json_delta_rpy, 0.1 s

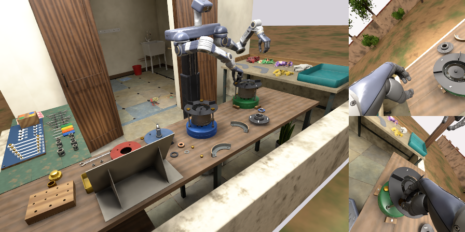R 338 143 225, 0 -1 -100, 23 97 -1, 6, tips 15 36 125, 24 57 126, 6 57 125, -10 41 66, -21 39 60. L 372 413 424, 0 -1 -100, -100 10 0, 22, tips 15 -28 124, 24 -65 125, 6 -65 125, -10 -41 65, -22 -39 59. Base. Camera 1405 -1134 782, -76 45 -47, 55 83 -9

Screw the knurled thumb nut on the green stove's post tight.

{"right": {"position": {"x": 0.8, "y": 0.2, "z": 0.1}, "rotation": {"roll": 0.1, "pitch": -0.1, "yaw": 4.8}}}
